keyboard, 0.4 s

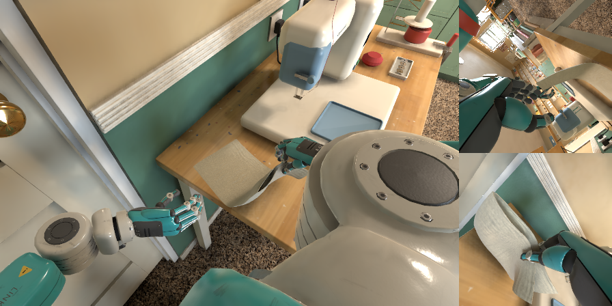R 107 370 255, -18 97 17, -69 -25 68, 4, tips 16 27 83, 11 35 83, 3 49 83, -8 57 80, -18 60 72. L -72 355 178, 44 26 86, -89 0 45, 30, tips 10 -11 82, 14 -51 83, 3 -51 83, -8 -51 80, -18 -53 72. Head -55 52. Camera 1253, 0 79 61, 100 0 0

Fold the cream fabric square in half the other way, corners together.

R> x4 little 0 1 0
